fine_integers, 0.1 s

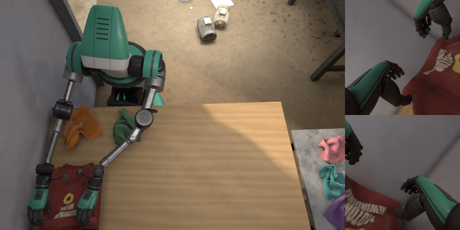R 893 -186 922, 65 6 -76, 75 7 65, 57, tips 15 11 124, 21 83 126, 4 83 125, -13 83 122, -27 86 110. L 861 1 908, 64 7 -77, -75 28 -60, 61, tips 15 -7 124, 21 -83 126, 4 -83 125, -13 -83 121, -28 -85 110. Base. Camera 838 407 2176, -40 -5 -92, -13 99 0
89259,-18572,92216,17301,19004,7053,5707,1475,1071,12450,2106,8283,12553,394,8274,12541,-1284,8318,12172,-2746,8574,10956,86052,63,90849,-15250,19880,-4680,6052,1502,-735,12409,2100,-8281,12552,421,-8293,12538,-1285,-8329,12147,-2753,-8522,10965,0,0,0

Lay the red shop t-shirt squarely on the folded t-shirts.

88547,-18459,93353,17301,19021,7059,5743,1482,1040,12449,2100,8252,12545,399,8274,12537,-1279,8336,12170,-2736,8483,10958,85324,87,92082,-15249,19897,-4681,5784,1517,-984,12421,2096,-8302,12552,426,-8306,12537,-1280,-8304,12144,-2709,-8441,10961,-5,19,4
